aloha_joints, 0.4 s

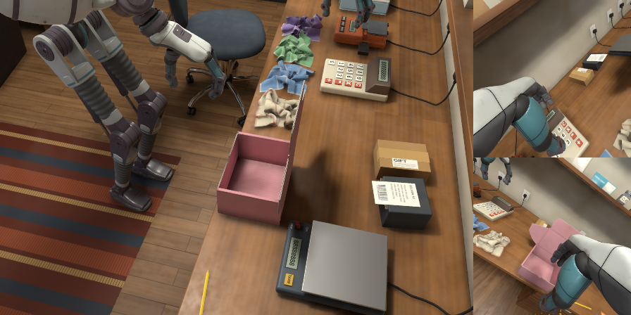R joints 4 112 13 135 68 -45 56, 565 -319 1076, -1 -1 -100, 98 20 -1, 82, tips 22 7 153, 30 109 155, 6 110 154. L joints 70 30 -28 104 35 -95 25, 796 187 1047, 0 0 -100, -99 14 0, 83, tips 21 -6 153, 30 -109 155, 6 -110 154. Torso joints 476. Base. Camera 1005 -1024 1743, -28 60 -75, 91 42 0
[1.223, 0.522, -0.485, 1.818, 0.612, -1.664, 0.441, 0.70, 0.021, -0.006, 0.153, 0.030, -0.109, 0.155, 0.006, -0.110, 0.154, 0.064, 1.955, 0.226, 2.348, 1.183, -0.780, 0.970, 0.69, 0.022, 0.007, 0.153, 0.030, 0.109, 0.155, 0.006, 0.110, 0.154, 0.476, 0.000, 0.000, 0.000]

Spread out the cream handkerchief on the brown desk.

[1.135, 0.533, -0.498, 1.858, 0.650, -1.576, 0.367, 0.43, 0.021, -0.023, 0.153, 0.030, -0.093, 0.155, 0.006, -0.092, 0.154, -0.244, 2.076, 0.374, 2.314, 1.021, -0.593, 1.034, 0.42, 0.021, 0.023, 0.153, 0.030, 0.093, 0.155, 0.006, 0.092, 0.154, 0.476, 0.000, 0.000, 0.000]
